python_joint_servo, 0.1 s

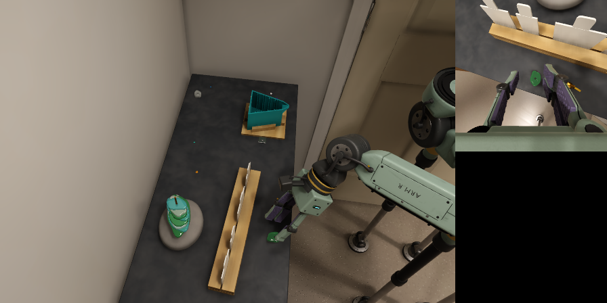R joints -108 103 83 144 108 74 -56, 568 238 71, 43 30 -85, 29 -94 -19, 46. Torso joints 609. Camera 634 617 840, 9 -60 -80, -99 -15 0
arm.servo_j([-1.889, 1.797, 1.453, 2.506, 1.885, 1.296, -0.972])
arm.gripper.move(0.046)
torso.move(0.609)

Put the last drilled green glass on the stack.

arm.servo_j([-1.862, 1.802, 1.456, 2.450, 1.792, 1.309, -0.920])
